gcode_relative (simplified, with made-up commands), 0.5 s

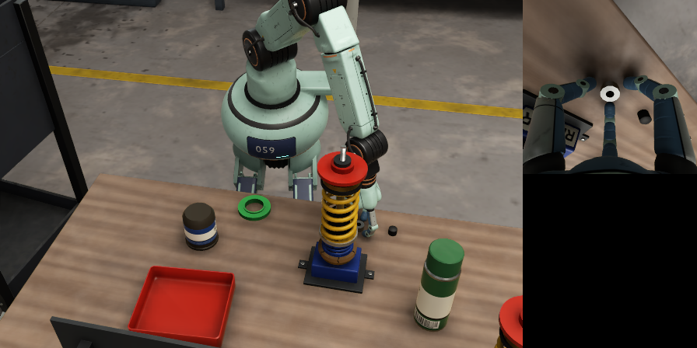R 346 245 14, 0 0 -100, -4 100 0, 45, tips 0 -31 146, 27 15 146, -26 15 146. Base. Camera 1410 129 1097, -75 -9 -65, -8 100 -4

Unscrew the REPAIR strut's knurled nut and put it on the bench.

G91 G1 X0.1 Y0.0 Z17.3 A0.0 B0.0 C0.0 S26.5
M100 (thumb) 0.0 -2.5 1.4
M100 (index) 2.8 0.8 0.7
M100 (middle) -2.8 1.1 0.7
